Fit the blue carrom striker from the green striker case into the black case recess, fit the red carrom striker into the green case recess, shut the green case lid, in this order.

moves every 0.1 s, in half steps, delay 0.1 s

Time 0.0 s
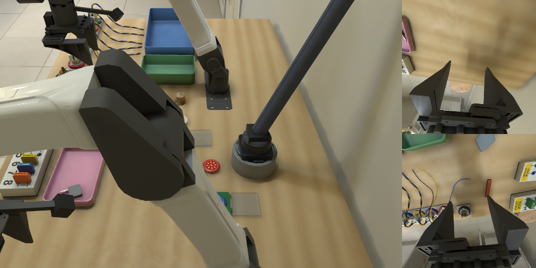C542 R430624463502600499504499400075 L437625316501600501504501400075

hold
L513498510
L532498524500500503497
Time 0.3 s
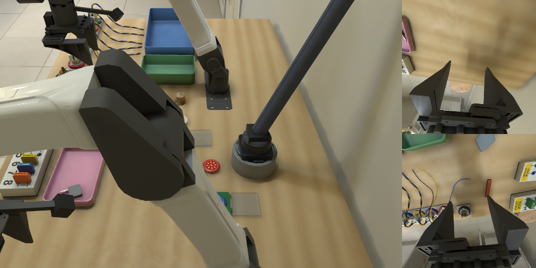C542 R430624463502600499504499400075 L437625316501600501504501400075

L558498539499500504500
L574498551499500504497
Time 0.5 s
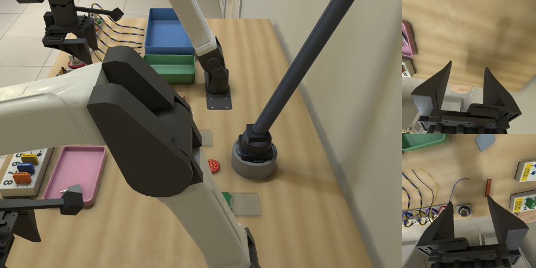C542 R430624463502600499504499400075 L441626318502600501504501400072

L582498557499500504500
L585502557499500504496
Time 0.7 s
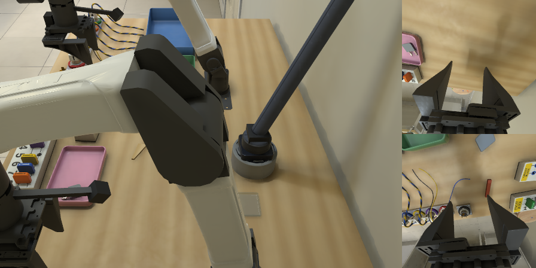C542 R430624463502600499504499400075 L449626324501600501504501400069

L591504556
L592506557498498503496
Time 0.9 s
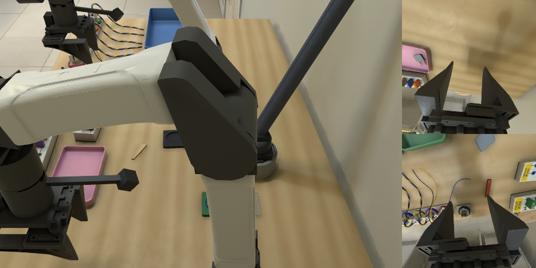C542 R430624463502600499504499400075 L457626329500600501504501400065

L590510557
L587512558498500503496
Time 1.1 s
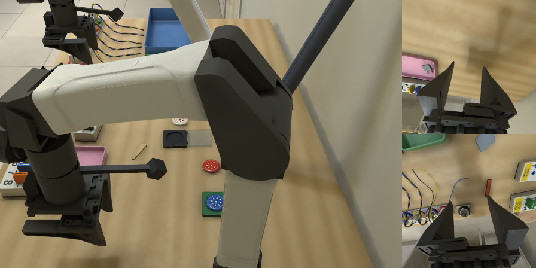C542 R430624463502600499504499400075 L467627335500600501504501400061

L589514555
L590514553500498503500
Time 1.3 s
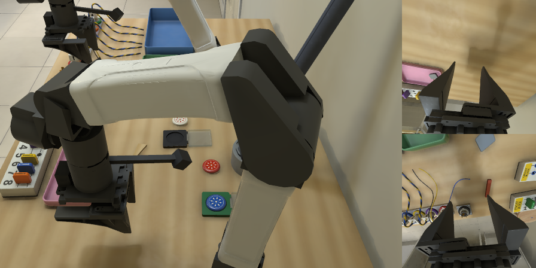C542 R430624463502600499504499400075 L475628341500600501503501400057

L589518552500498503500
L588520553
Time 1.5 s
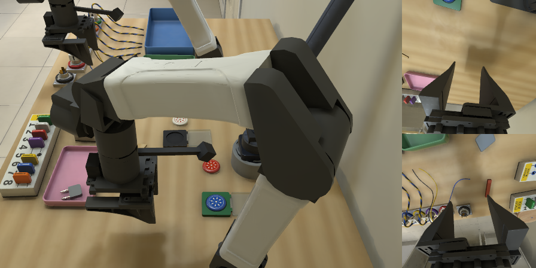C542 R430624463502600499504499400075 L484629346500600501504501400057

L588526556
L585528554
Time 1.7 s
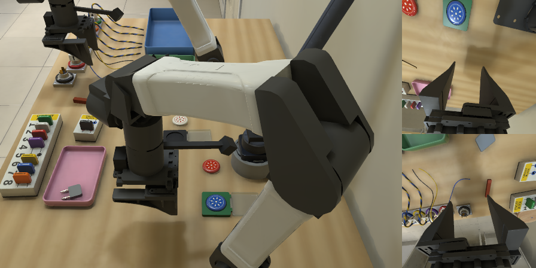C542 R430624463502600499504499400075 L493631352499600501504501400057

L577536548
L566542539496498499500
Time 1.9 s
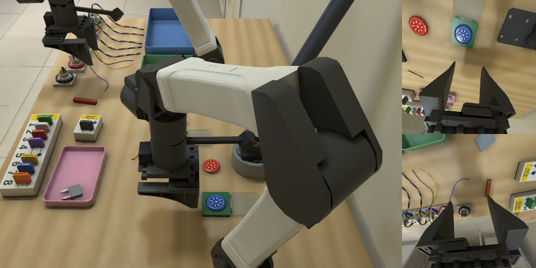C542 R430624463502600499504499400075 L501634358500600501504501400057

L550538527
L532532517494500501500
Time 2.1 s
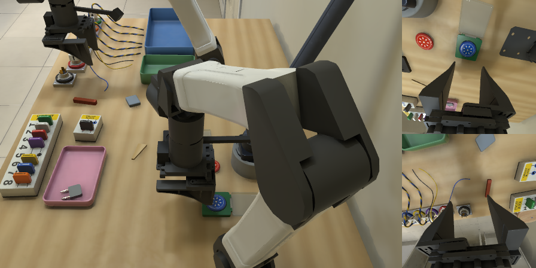C542 R430624463502600499504499400075 L507638362500600500504500400057

L517522508
hold
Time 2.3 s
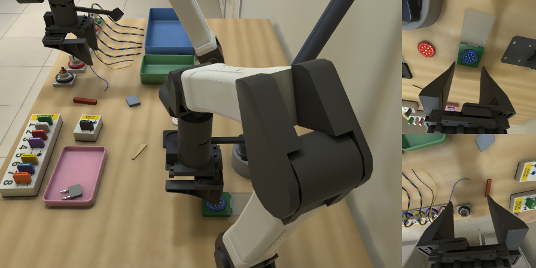C542 R430624463502600499504499400075 L510640363500600500504500400057

L503510500
hold
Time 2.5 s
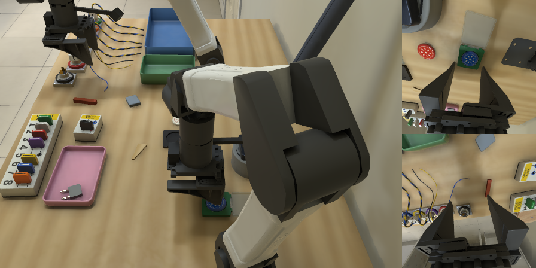C542 R430624463502600499504499400075 L511640363500600500504500400057

L500508497499500502496
L498516496497498500500
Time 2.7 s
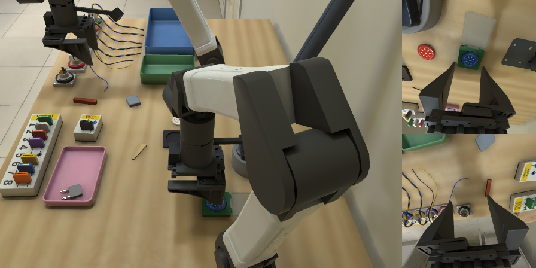C542 R430624463502600499504499400075 L511640364500600500504500400057

L495528494497496500494
L495538494497496500500
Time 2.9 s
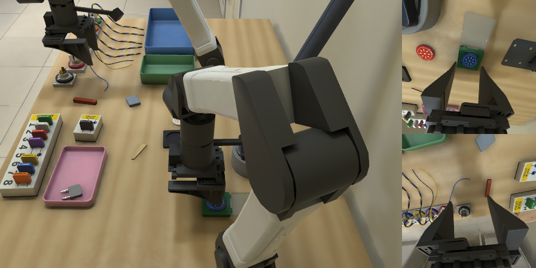C542 R430624463502600499504499400075 L511642363501600499504499400051

L495538494
L495534496497498500500
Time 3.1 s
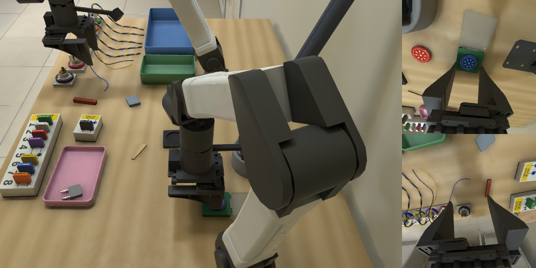C542 R430624463502600499504499400075 L511645363501600499505499400051

L497526498497498500500
L497518498
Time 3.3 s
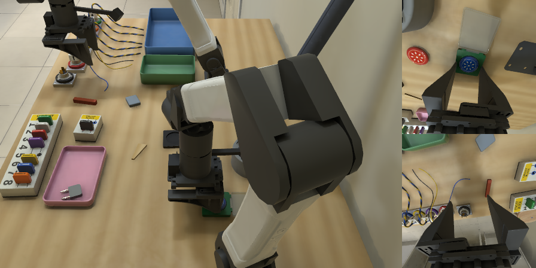C542 R430624463502600499504499400075 L510647363501600498506498400051

L498512496497498500500
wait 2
L498510496497498500486
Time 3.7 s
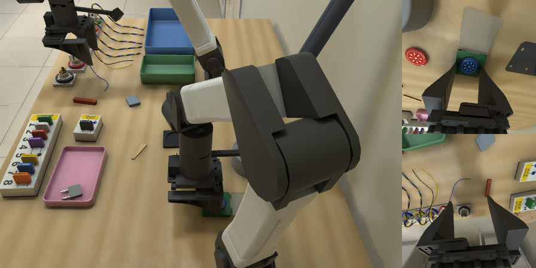C542 R430624463502600499504499400075 L510648363501600498506498400051

hold
hold
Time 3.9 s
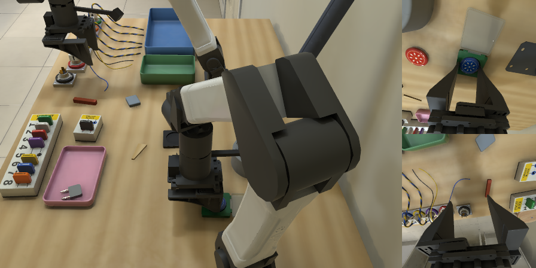C542 R430624463502600499504499400075 L510648363501600498506498400040

L498510496497498500495
hold
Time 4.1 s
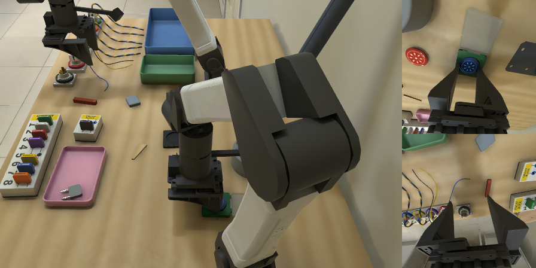C542 R430624463502600499504499400075 L510648363501600498506498400040

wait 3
L494494501500498503500
L492476507502498504500
L487462520500498503500
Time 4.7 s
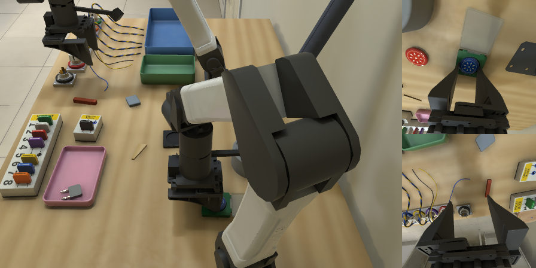C542 R430624463502600499504499400075 L510648363501600498506498400040

L476454542500498503500
L465458564
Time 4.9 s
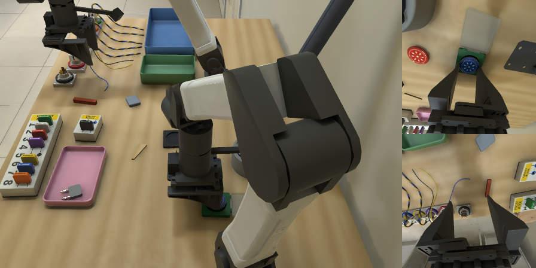C542 R430624463502600499504499400075 L510645364501600498506498400040

L458466579
L452478587497498500500
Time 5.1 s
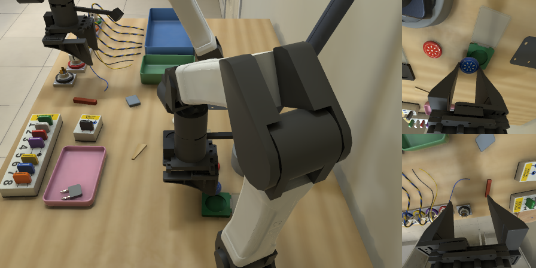C542 R430624463502600499504499400075 L507641370500600499506499400040

L447484593
L449492594
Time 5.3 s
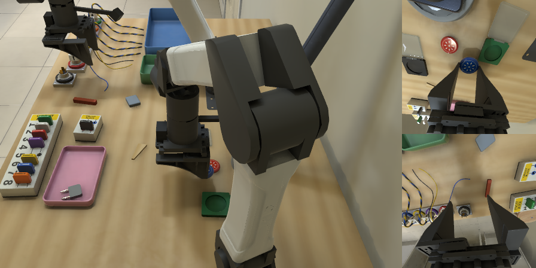C542 R430624463502600499504499400075 L503638378500600499506499400040

L447496593
L449504592497500500500
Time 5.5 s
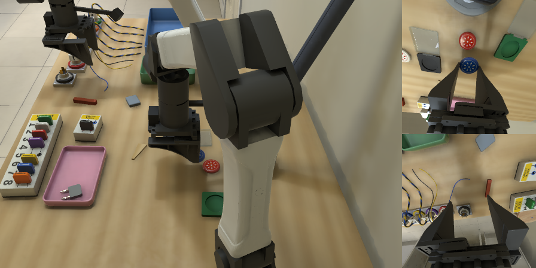C542 R430624463502600499504499400075 L498637388500600499506499400040

L453510590
L457520578
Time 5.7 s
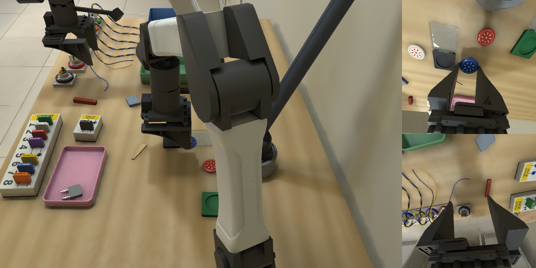C542 R430624463502600499504499400075 L494637398500600499506499400040

L463526562
L473528542499500502500
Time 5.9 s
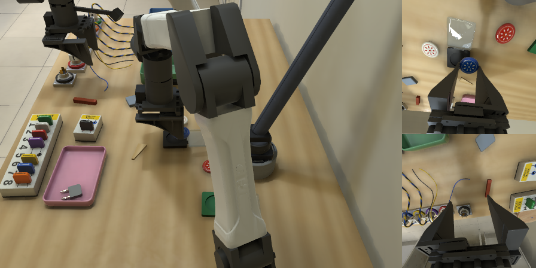C542 R430624463502600499504499400075 L490638406500600499506499400040

L480526527500500503500
L486518515
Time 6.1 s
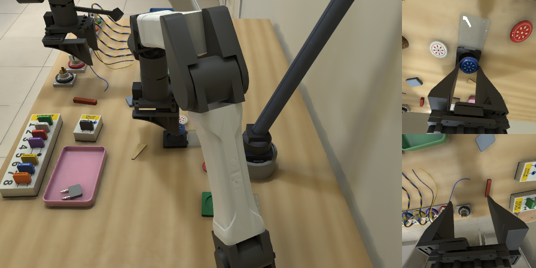C542 R430624463502600499504499400075 L487641411500600499506499400040

hold
hold
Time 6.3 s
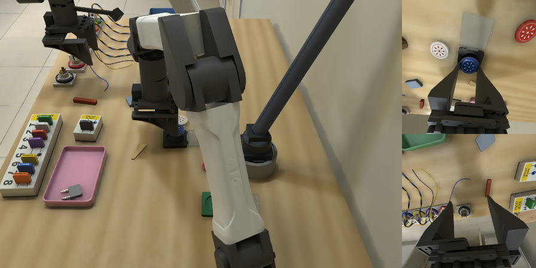C542 R430624463502600499504499400075 L487642412500600499506499400040

hold
L491516496499500502500
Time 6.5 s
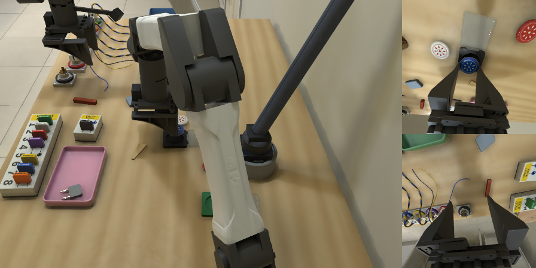C542 R430624463502600499504499400075 L487642412500600499506499400040

L490528490497500500500
L491532488
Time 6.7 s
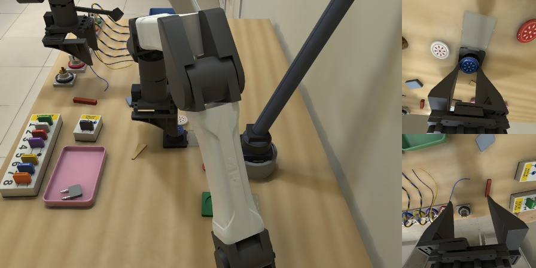C542 R430624463502600499504499400075 L486643412500600499506499400040

L493530490
L493528492494502501500
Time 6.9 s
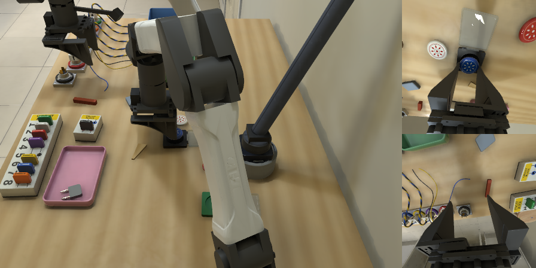C542 R430624463502600499504499400075 L486645412500600498506498400040

L495528494
L495524494
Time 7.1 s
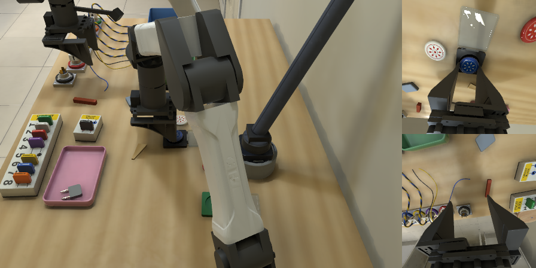C542 R430624463502600499504499400075 L486647411500600498506498400040

L494518495
hold
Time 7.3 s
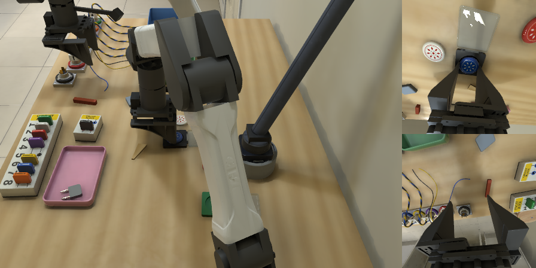C542 R430624463502600499504499400075 L486647411500600497506497400040

hold
L496514495497500500510
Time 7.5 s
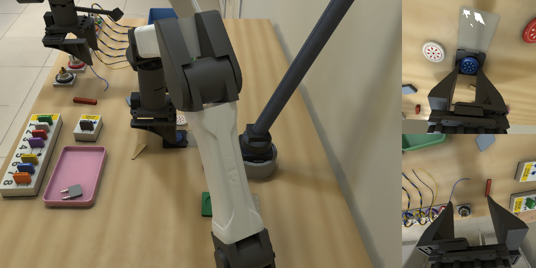C542 R430624463502600499504499400075 L486648411500600498506498400040

L496514495497500500506
L495510494
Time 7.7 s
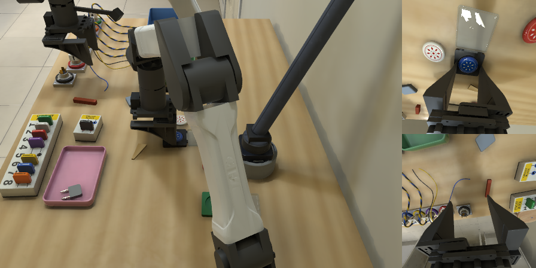C542 R430624463502600499504499400075 L486648411500600498506498400047

L494492498499500502500
L497468500500500503500
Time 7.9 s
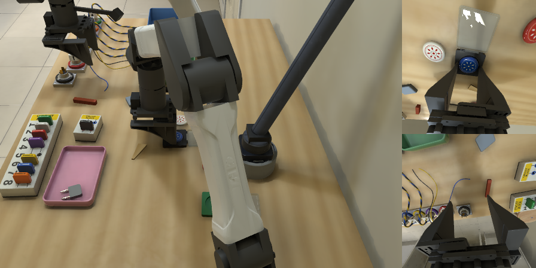C542 R430624463502600499504499400075 L486647412500599487500487401046

L509452492502494501500
L524446478503486500506
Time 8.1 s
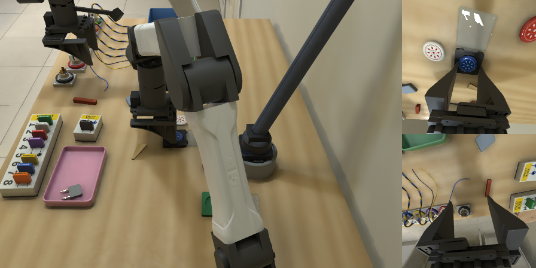C542 R430624463502600499504499400075 L487646411501600496506496400046

L543446462504476501500
L561454446507468500505
